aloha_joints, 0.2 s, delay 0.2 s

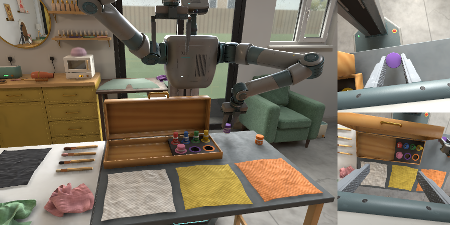R joints 136 41 -93 118 -47 98 -101, 405 -179 511, 0 0 -100, 0 100 0, 128. L joints 89 40 -123 140 -91 65 -84, 259 184 69, -42 0 -91, -1 100 1, 39. Torso joints 745. Base. Camera 1376 -341 600, -92 15 -36, 16 99 1
[1.552, 0.690, -2.146, 2.438, -1.593, 1.138, -1.469, 0.30, 2.368, 0.721, -1.627, 2.057, -0.820, 1.702, -1.771, 1.00, 0.745, 0.000, 0.000, 0.000]

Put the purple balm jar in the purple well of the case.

[1.577, 0.694, -2.128, 2.442, -1.552, 1.149, -1.479, 0.24, 2.368, 0.721, -1.627, 2.057, -0.820, 1.702, -1.771, 1.00, 0.745, 0.000, 0.000, 0.000]
